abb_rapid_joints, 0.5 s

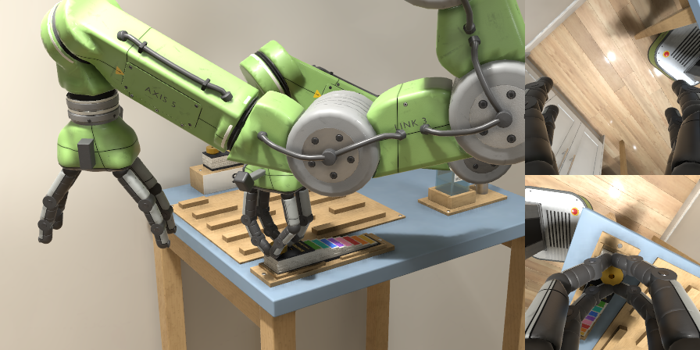R joints -44 6 24 88 105 165 141, 381 95 891, -1 0 -100, 99 15 -1, 0, tips 19 -6 146, 18 5 146, -18 6 146, -18 -5 146. L joints 26 -23 85 57 115 159 121, 442 351 987, 6 -6 -100, -83 -56 -2, 126, tips 18 74 147, 18 -74 147, -18 -74 147, -18 74 147. Torso joints 740. Base. Camera -285 881 1368, 62 -71 -34, -76 -65 -3
T_ROB_R: MoveAbsJ [-44.2,6.0,24.2,87.7,105.3,164.6,141.0], vmax, fine, tool0;
T_ROB_R: g_MoveTo 0.0;
T_ROB_R: Set_thumb [18.6,-6.4,146.3];
T_ROB_R: Set_index [18.4,5.0,146.0];
T_ROB_R: Set_middle [-18.4,6.2,146.1];
T_ROB_R: Set_ring [-18.4,-5.3,145.7];
T_ROB_L: MoveAbsJ [25.8,-23.5,84.8,57.5,115.0,159.4,120.9], vmax, fine, tool0;
T_ROB_L: g_MoveTo 126.1;
T_ROB_L: Set_thumb [18.4,74.0,146.6];
T_ROB_L: Set_index [18.4,-74.1,146.5];
T_ROB_L: Set_middle [-18.4,-74.1,146.5];
T_ROB_L: Set_ring [-18.4,74.1,146.5];
Set_torso [740.4];
Set_base [0.0,0.0,0.0];

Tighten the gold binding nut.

T_ROB_R: MoveAbsJ [-44.2,0.7,34.9,80.2,112.6,156.8,93.7], vmax, fine, tool0;
T_ROB_R: g_MoveTo 13.3;
T_ROB_R: Set_thumb [18.7,-14.9,146.7];
T_ROB_R: Set_index [18.4,14.0,146.0];
T_ROB_R: Set_middle [-18.4,14.8,147.0];
T_ROB_R: Set_ring [-18.4,-16.0,147.0];
